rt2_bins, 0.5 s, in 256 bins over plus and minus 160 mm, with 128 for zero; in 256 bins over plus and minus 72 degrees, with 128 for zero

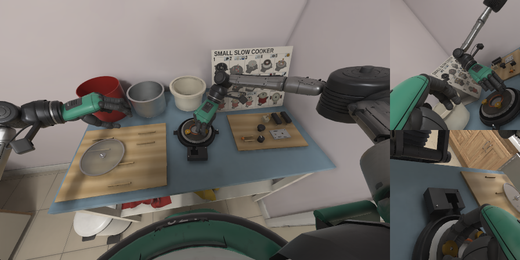R 452 -120 51, 0 0 -100, -62 78 0, 18, tips 15 31 125, 24 64 126, 6 64 126, -10 40 65, -22 39 59. L 426 175 197, 20 -55 -81, -27 77 -58, 46, tips 15 -16 125, 24 -77 125, 6 -77 125, -10 -40 66, -21 -39 60. Base. Head -9 48. Camera 103 -12 512, 61 -10 -79, -16 -99 1

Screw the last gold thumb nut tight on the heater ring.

0 127 126 126 127 126 45 250 129 132 126 128 125 128 128 125 127 128 128 126 128 128 126 128 128 128 128 128 128 133 128 128 128 128 128 128 128 128 128 128 128 128 128 128 128 128 128 128 128 128
